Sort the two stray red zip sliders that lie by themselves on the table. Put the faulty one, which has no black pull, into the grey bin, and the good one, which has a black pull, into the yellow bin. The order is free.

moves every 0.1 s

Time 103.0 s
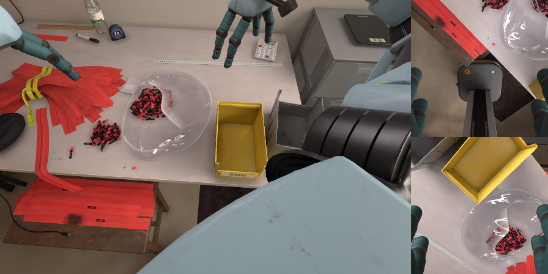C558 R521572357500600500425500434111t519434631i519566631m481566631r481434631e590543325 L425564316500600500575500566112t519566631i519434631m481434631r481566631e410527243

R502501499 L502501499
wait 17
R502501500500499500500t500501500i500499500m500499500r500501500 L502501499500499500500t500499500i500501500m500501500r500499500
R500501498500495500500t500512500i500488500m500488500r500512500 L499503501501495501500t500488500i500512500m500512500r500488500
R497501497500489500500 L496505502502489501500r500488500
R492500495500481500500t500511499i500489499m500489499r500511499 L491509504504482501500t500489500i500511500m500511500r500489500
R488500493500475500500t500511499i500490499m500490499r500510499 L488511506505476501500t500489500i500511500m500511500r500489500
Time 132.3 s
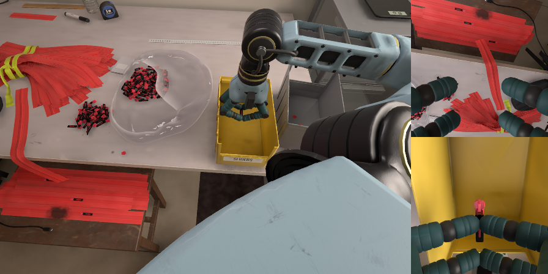C558 R523607334499600499600501494000t519493609i519507609m481506609r481494609e601558312 L382576284491596527401495485036t519526610i519474611m481474610r481526610e387538194

R512552501e496486509
R506553500e491483518
R503552499e486484524
R502547499e485488524
R502540499501500501500e484491523
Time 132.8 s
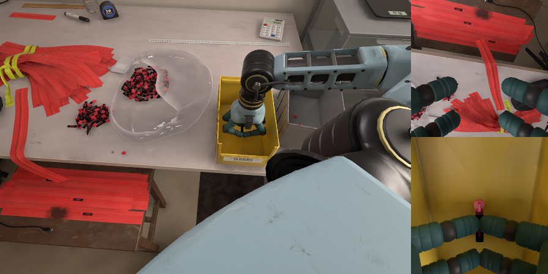C558 R527627334501600499600499493000t519493609i519507609m481506609r481494609e600554314 L382576284491596527401495485036t519526610i519474611m481474610r481526610e387538194

R502532499
R502526499
R502518499t500501500i500499500m500499500r500501500
R502510500t500499500i500501500m500501500r500499500
Rt500496500i500504500m500503500r500497500
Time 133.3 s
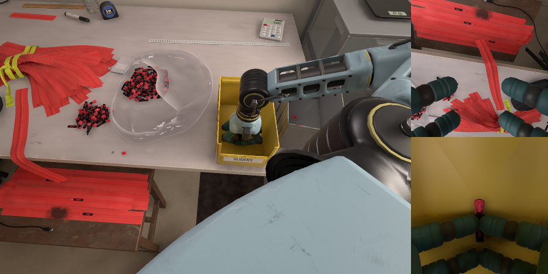C558 R527639334500600500600500493000t519493609i519508609m481507609r481493609e597553318 L382576284491596527401495485036t519526610i519474611m481474610r481526610e387538194

Rt500493500i500506500m500507500r500493500
hold
Rm500505500
Ri500502500
Rr500499500
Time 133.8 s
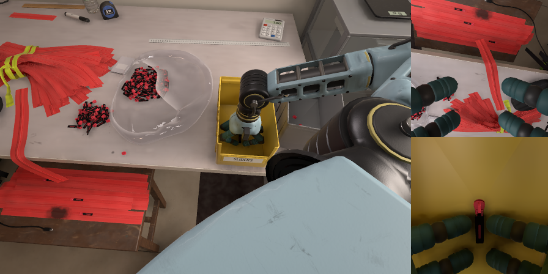C558 R527639334500600500600500493012t519486609i519514609m481514609r481486609e597553318 L382576284491596527401495485036t519526610i519474611m481474610r481526610e387538194

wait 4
R501501500
hold
hold
hold
R502492500
R502481500
R502467500
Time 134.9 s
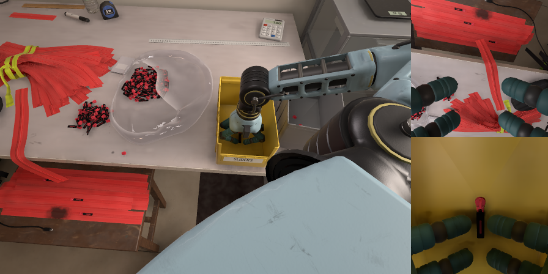C558 R527635334500600500600500493012t519486609i519514609m481514609r481486609e598553317 L382576284491596527401495485036t519526610i519474611m481474610r481526610e387538194

R502456499
R502445500
R502436500t500497500i500503500m500503500r500497500
R501431500
R498432499499502499500r500497500
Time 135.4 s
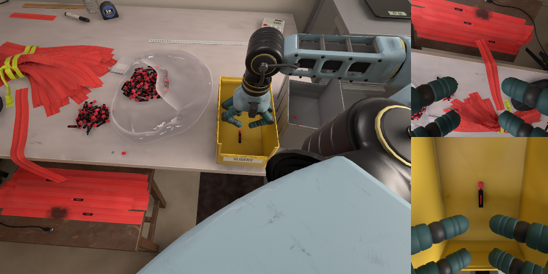C558 R526612334499600501600501493017t519483609i519516609m481516609r481484609e602553311 L382576284491596527401495485036t519526610i519474611m481474610r481526610e387538194

R481449496499508500500
R461470494499516500500
R444492492499523500500
R435507491499527501500
R432515490499528501500
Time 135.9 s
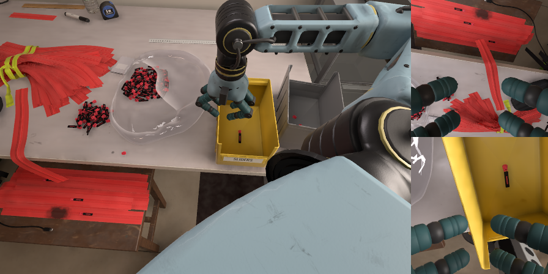C558 R509603332500600500595500469018t519483609i519517609m481517609r481483609e591548325 L382576284491596527401495485036t519526610i519474611m481474610r481526610e387538194

R431518489499529502500
R430519488499529502500
R430519488500529502500e414491535
R429519488500529502500e414494527
R429519489500529502500e413497518
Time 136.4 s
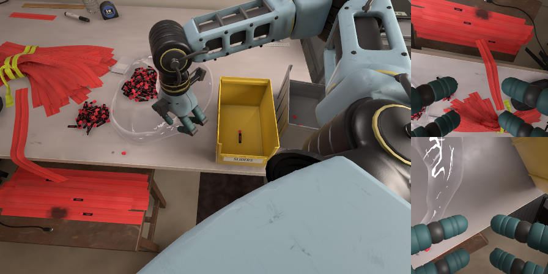C558 R482610328499600499576500435018t519483609i519517609m481517609r481483609e563544340 L382576284491596527401495485036t519526610i519474611m481474610r481526610e388538194

R429519489499529502500e414503510
R430520489499530502500e418507503
R430520489499530502500e420507496
R431520489500529503500e423510490
R437520490500526502500
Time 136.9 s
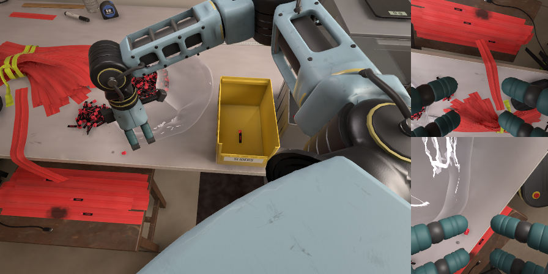C558 R457617324499600499549499413018t519483609i519517609m481517609r481483609e533545342 L382576284491596527401495485036t519526610i519474611m481474610r481526610e388538194

R444521491500523502500
R456522493500519502500
R466523494500515502500
R477524496500511502500
R485524498500507502500
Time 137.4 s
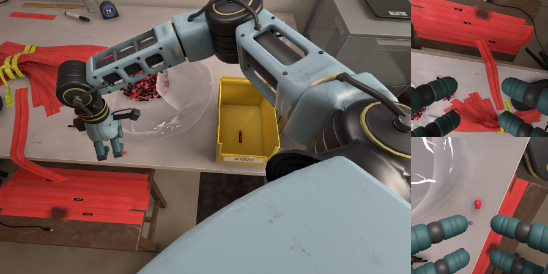C558 R438626321497600499524499403018t519483609i519517609m481517609r481483609e516550337 L382576284491596527401495485036t519526610i519474611m481474610r481526610e388538194

R492518499
hold
hold
hold
hold
R503510500
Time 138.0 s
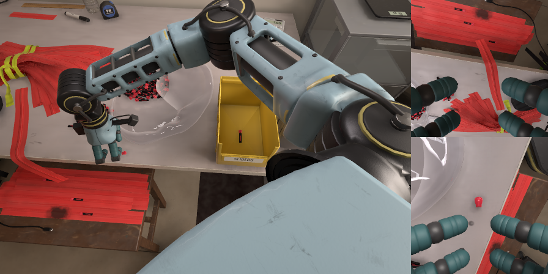C558 R436629321496600499522500402018t519483609i519517609m481517609r481483609e514553336 L382575284491596527401495485036t519526610i519474611m481474610r481526610e388538194

R503520500
R503527500500499500500
R503527500
R503519500
hold
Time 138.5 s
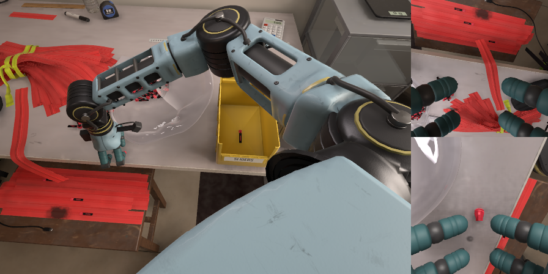C558 R437637321496600499523500403018t519483609i519517609m481517609r481483609e513557335 L382576284491596527401495485036t519526610i519474611m481474610r481526610e388538194

hold
hold
hold
hold
R502503500
R502505501501500500500
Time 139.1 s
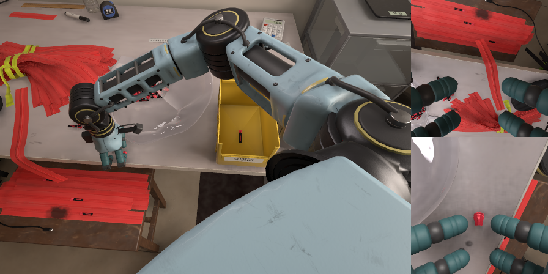C558 R437639321496600499523500403018t519483609i519517609m481517609r481483609e513557335 L382576284491596527401495485036t519526610i519474611m481474610r481526610e388538194

R502506501
R502506500
R502505500
R502505500
R502505500
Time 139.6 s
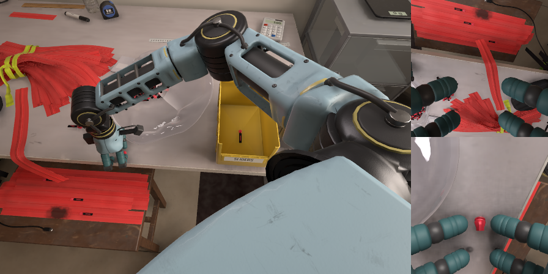C558 R437641322496600500523500403018t519483609i519517609m481517609r481483609e512558334 L382576284491596527401495485036t519526610i519474611m481474610r481526610e388538194

R502506499
R502500499
Ri500501501
Rt500499501
hold
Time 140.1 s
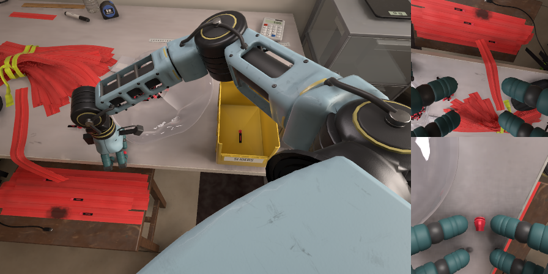C558 R437641322496600500523500403018t519483609i519517609m481517609r481483609e512558334 L382576284491596527401495485036t519526610i519474611m481474610r481526610e388538194

Ri500501501 L502500499
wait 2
R502501500
Rt500502500i500498500m500498500r500503500
Rt500505500i500495500m500495500r500505500
Rr500505500
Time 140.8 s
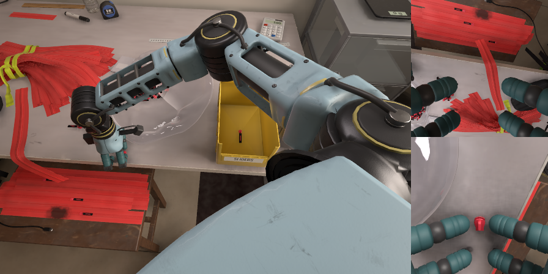C558 R437641322496600500523500403013t519485609i519515609m481514609r481486609e512558334 L382576284491596527401495485036t519526610i519474611m481474610r481526610e388538194

Rt500505500i500495500m500495500r500505500
Rt500505500i500495500m500495500r500505500
Rt500505500i500495500m500495500r500505500
Rt500505500i500495500m500495500r500505500
Rt500499500i500501500m500495500r500505500
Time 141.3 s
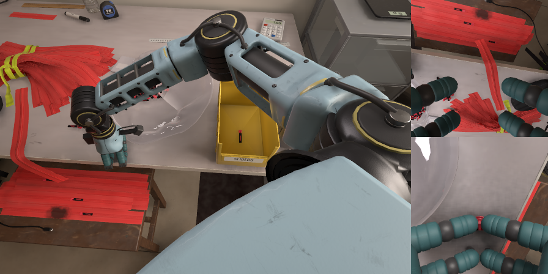C558 R437640322496600500523500403002t519491610i519509609m481508609r481493609e512558334 L382576284491596527401495485036t519526610i519474611m481474610r481526610e388538194

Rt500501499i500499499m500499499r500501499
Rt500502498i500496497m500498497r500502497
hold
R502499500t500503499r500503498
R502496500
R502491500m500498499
